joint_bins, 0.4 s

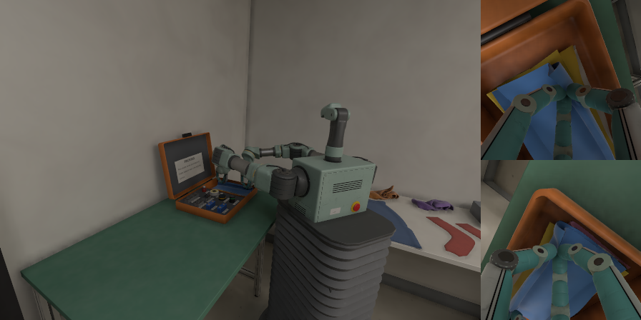R joints 94 -12 -101 54 -121 98 81, 583 107 53, 17 -7 -98, -69 70 -17, 0, tips 0 -14 145, 6 0 147, -4 1 147. L joints 96 25 -109 54 -102 76 -37, 710 235 54, 27 -5 -96, 68 -70 22, 2, tips 0 16 144, 4 1 147, -6 1 147. Torso joints 329. Base. Camera -607 678 622, 88 -38 -28, -39 -92 4

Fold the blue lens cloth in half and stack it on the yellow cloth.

128 128 127 128 127 128 128 18 128 128 128 128 128 128 128 128 128 127 127 129 127 128 126 130 26 128 128 128 128 128 128 128 128 128 128 128 128 128
